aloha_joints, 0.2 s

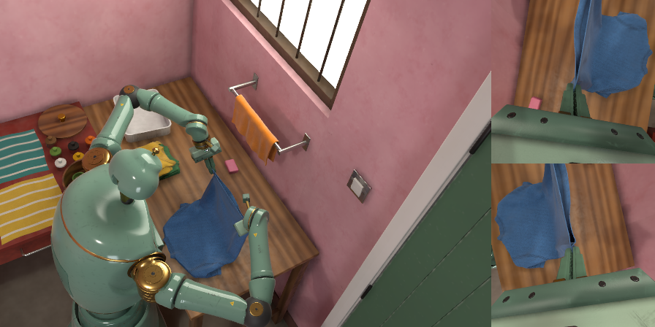R joints 106 51 -81 117 -109 86 -51, 501 -130 213, 18 41 -90, 98 1 20, 2. L joints 118 53 -96 116 -100 78 -54, 502 150 211, 17 -40 -90, -98 3 -20, 3. Torso joints 222. Base. Camera -95 -833 1672, 39 51 -77, 87 -49 12
[2.053, 0.931, -1.673, 2.023, -1.737, 1.353, -0.945, 0.02, 1.842, 0.882, -1.412, 2.035, -1.908, 1.503, -0.893, 0.02, 0.222, 0.000, 0.000, 0.000]

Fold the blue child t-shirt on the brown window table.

[2.007, 0.902, -1.701, 1.973, -1.783, 1.282, -0.951, 0.00, 1.794, 0.862, -1.436, 1.982, -1.954, 1.441, -0.915, 0.00, 0.221, 0.000, 0.000, 0.000]
